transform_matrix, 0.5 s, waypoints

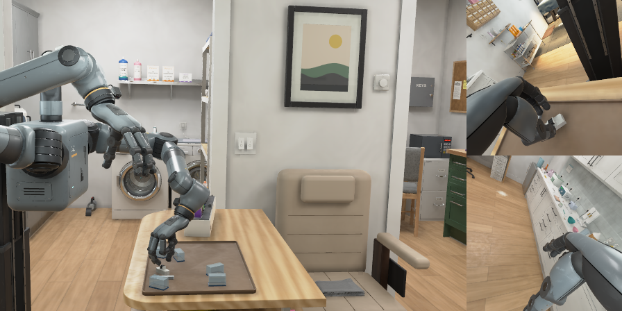R 349 -453 1260, 0 1 -100, 83 -56 0, 96, tips 17 -13 122, 29 106 123, 6 107 125, -18 107 121. L 389 -40 912, -4 -2 -100, 75 66 -4, 28, tips 17 -25 124, 26 -69 125, 6 -69 125, -13 -40 67. Base. Camera 520 -1507 1424, 5 99 -13, 100 -5 3
right matrix: 0.555 0.832 0.001 0.349 0.832 -0.555 0.008 -0.453 0.008 -0.004 -1.000 1.260; gripper: 0.096; thumb: 0.017 -0.013 0.122; index: 0.029 0.106 0.123; middle: 0.006 0.107 0.125; ring: -0.018 0.107 0.121
left matrix: -0.656 0.754 -0.036 0.389 0.755 0.656 -0.022 -0.040 0.007 -0.041 -0.999 0.912; gripper: 0.028; thumb: 0.017 -0.025 0.124; index: 0.026 -0.069 0.125; middle: 0.006 -0.069 0.125; ring: -0.013 -0.040 0.067
base: 0.000 0.000 0.000

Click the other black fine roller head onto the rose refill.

left matrix: -0.648 0.761 -0.041 0.387 0.762 0.648 -0.013 -0.039 0.016 -0.039 -0.999 0.911; index: 0.025 -0.069 0.125
